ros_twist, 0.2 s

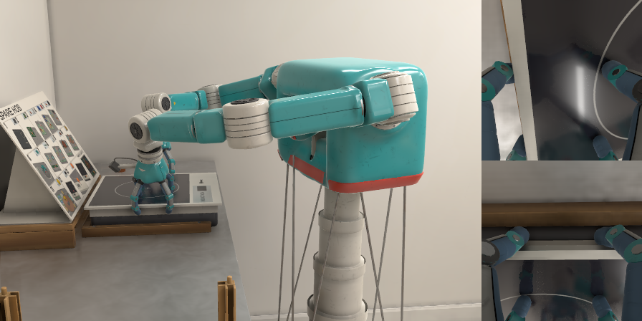R 465 -274 877, 6 27 -96, -54 82 20, 89, tips 0 -48 125, 47 0 124, 0 55 123, -55 0 123. L 512 -43 876, -7 -28 -96, 55 -81 19, 94, tips 0 55 123, 52 0 123, 0 -53 123, -56 0 123. Base. Camera 689 1249 1296, -29 -93 -24, -95 30 0

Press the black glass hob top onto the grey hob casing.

right_twist: {linear: {x: 0.002, y: -0.004, z: -0.032}, angular: {x: 0.00, y: 0.00, z: 0.00}}
right_gripper: {position: 0.092}
right_thumb: {thumb_x: 0.000, thumb_y: -0.023, thumb_z: 0.000}
right_index: {index_x: 0.017, index_y: 0.000, index_z: 0.000}
right_middle: {middle_x: 0.000, middle_y: 0.012, middle_z: 0.000}
right_ring: {ring_x: -0.014, ring_y: 0.000, ring_z: -0.003}
left_twist: {linear: {x: -0.001, y: -0.001, z: -0.031}, angular: {x: 0.00, y: 0.00, z: 0.00}}
left_gripper: {position: 0.098}
left_thumb: {thumb_x: 0.000, thumb_y: 0.009, thumb_z: -0.002}
left_index: {index_x: 0.010, index_y: 0.000, index_z: 0.000}
left_middle: {middle_x: 0.000, middle_y: -0.017, middle_z: -0.001}
left_ring: {ring_x: -0.015, ring_y: 0.000, ring_z: -0.003}
cmd_vel: {linear: {x: 0.000, y: 0.000}, angular: {z: 0.00}}
